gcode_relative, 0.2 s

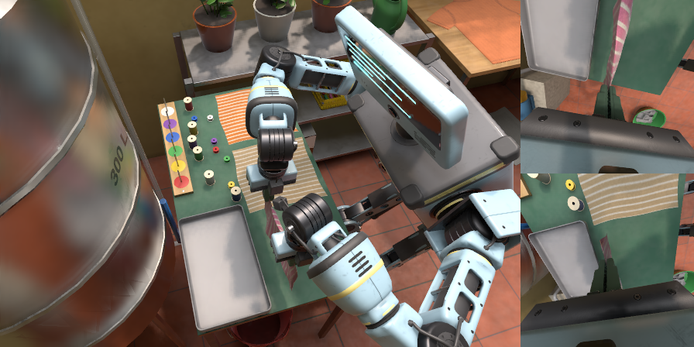R 494 2 180, 4 -1 -100, -100 -1 -4, 2. L 487 181 177, 5 0 -100, -100 0 -5, 2. Base. Camera 647 459 983, -15 -54 -82, -96 27 0

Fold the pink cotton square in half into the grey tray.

T1 G91 G1 X0.6 Y-0.3 Z-0.4 A0.0 B0.0 C0.0 S4.7
T2 G91 G1 X1.2 Y0.7 Z-0.1 A0.0 B0.0 C0.0 S4.8
